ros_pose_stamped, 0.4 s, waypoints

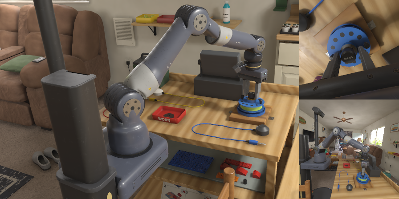R 589 -267 103, 0 1 -100, 26 97 0, 42. Base. Camera -748 -672 751, 74 52 -43, 54 -84 -9
pose: {position: {x: 0.5886, y: -0.2670, z: 0.1029}, orientation: {x: -0.131, y: -0.991, z: -0.002, w: 0.002}}
gripper: {position: 0.0425}
base: {forward: 0.0000, left: 0.0000, turn_left: 0.000}

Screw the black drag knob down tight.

pose: {position: {x: 0.5893, y: -0.2673, z: 0.1031}, orientation: {x: 0.071, y: -0.997, z: 0.000, w: -0.001}}
